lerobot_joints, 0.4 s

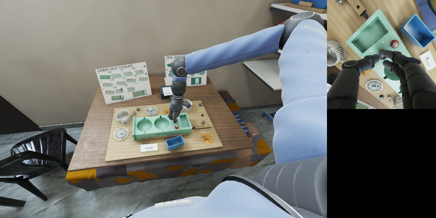R joints 103 48 -119 122 -69 -3 33, 623 -271 939, 0 0 -100, -61 79 0, 9, tips 0 -16 177, 15 15 178, -15 15 178. Torso joints 779. Base. Head -18 47. Camera 133 -31 1594, 65 -20 -73, -30 -95 0
{"j1.pos": 102.8, "j2.pos": 48.3, "j3.pos": -119.2, "j4.pos": 121.6, "j5.pos": -69.1, "j6.pos": -3.0, "j7.pos": 32.8, "grip.pos": 6, "thumb_x.pos": 0.0, "thumb_y.pos": -16.3, "thumb_z.pos": 176.8, "index_x.pos": 15.2, "index_y.pos": 15.0, "index_z.pos": 178.1, "middle_x.pos": -15.2, "middle_y.pos": 14.8, "middle_z.pos": 177.9, "t1.pos": 778.8, "forward.pos": 0.0, "left.pos": 0.0, "turn_left.pos": 0.0, "pan.pos": -17.6, "tilt.pos": 46.7}

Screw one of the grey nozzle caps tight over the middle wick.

{"j1.pos": 104.2, "j2.pos": 47.6, "j3.pos": -120.8, "j4.pos": 121.6, "j5.pos": -68.1, "j6.pos": -2.4, "j7.pos": -10.4, "grip.pos": 6, "thumb_x.pos": 0.0, "thumb_y.pos": -16.2, "thumb_z.pos": 176.6, "index_x.pos": 15.2, "index_y.pos": 15.1, "index_z.pos": 177.9, "middle_x.pos": -15.2, "middle_y.pos": 14.4, "middle_z.pos": 177.8, "t1.pos": 777.3, "forward.pos": 0.0, "left.pos": 0.0, "turn_left.pos": 0.0, "pan.pos": -17.6, "tilt.pos": 46.7}
